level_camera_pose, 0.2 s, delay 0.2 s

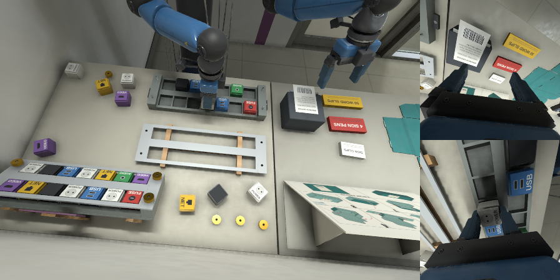R 28 587 414, 0 100 0, 8 0 100, 44. L 415 473 418, 12 97 -22, 98 -8 18, 94. Base. Camera 644, 5 91 41, 100 -6 0
R507647354500600500508500600044 L604618354512597478598492518094 B500500500

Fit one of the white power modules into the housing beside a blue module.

R507648353500600500508500600033 L604618354512597478598491518094
